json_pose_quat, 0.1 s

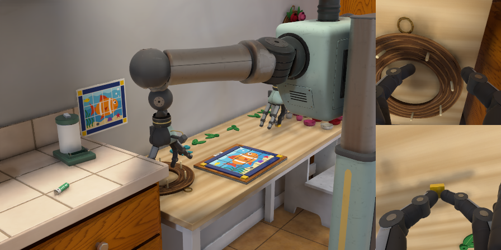R 475 -331 790, 1 -1 -100, 2 100 -1, 2, tips 0 -9 145, 23 86 142, 0 10 147, -23 83 143. L 380 385 821, 1 -1 -100, -12 99 -2, 60, tips 0 39 145, 23 -101 131, 0 -38 147, -23 -102 129. Base. Camera -686 1192 1410, 72 -62 -32, -66 -75 -3
{"right": {"position": [0.475, -0.331, 0.790], "rotation": [0.005, 0.012, 1.000, -0.003], "gripper": 0.002, "thumb": [0.000, -0.009, 0.145], "index": [0.023, 0.086, 0.142], "middle": [0.000, 0.010, 0.147], "ring": [-0.023, 0.083, 0.143]}, "left": {"position": [0.380, 0.385, 0.821], "rotation": [0.004, -0.058, 0.998, -0.008], "gripper": 0.060, "thumb": [0.000, 0.039, 0.145], "index": [0.023, -0.101, 0.131], "middle": [0.000, -0.038, 0.147], "ring": [-0.023, -0.102, 0.129]}, "base": [0.000, 0.000, 0.000]}

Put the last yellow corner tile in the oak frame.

{"right": {"position": [0.477, -0.266, 0.790], "rotation": [0.003, -0.009, 1.000, 0.003], "gripper": 0.000, "thumb": [0.000, 0.002, 0.139], "index": [0.023, 0.089, 0.140], "middle": [0.000, -0.008, 0.137], "ring": [-0.023, 0.082, 0.144]}, "left": {"position": [0.380, 0.384, 0.821], "thumb": [0.000, 0.040, 0.145], "index": [0.023, -0.103, 0.128]}}
